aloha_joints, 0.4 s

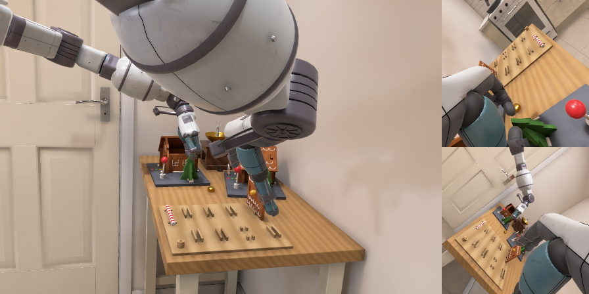R joints -38 114 36 108 -11 37 61, 635 -260 260, 33 34 -88, -12 94 32, 119, tips 21 -14 152, 30 130 154, 6 130 155. L joints 91 68 -92 71 137 -61 -108, 700 518 91, 22 -8 -97, -6 99 -9, 10, tips 24 -37 133, 26 -80 136, 9 -54 93. Torso joints 503. Base. Camera 371 -930 480, 28 93 -22, 96 -27 6
[1.581, 1.183, -1.603, 1.241, 2.395, -1.058, -1.887, 0.08, 0.024, -0.037, 0.133, 0.026, -0.080, 0.136, 0.009, -0.054, 0.093, -0.666, 1.995, 0.627, 1.877, -0.188, 0.652, 1.069, 1.00, 0.021, -0.014, 0.152, 0.030, 0.130, 0.154, 0.006, 0.130, 0.155, 0.503, 0.000, 0.000, 0.000]

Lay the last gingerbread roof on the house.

[1.664, 1.217, -1.638, 1.413, 2.255, -0.954, -1.871, 0.10, 0.024, -0.035, 0.133, 0.026, -0.082, 0.136, 0.008, -0.054, 0.093, -0.658, 1.994, 0.626, 1.878, -0.191, 0.654, 1.072, 1.00, 0.021, -0.014, 0.152, 0.030, 0.130, 0.154, 0.006, 0.130, 0.155, 0.501, 0.000, 0.000, 0.000]
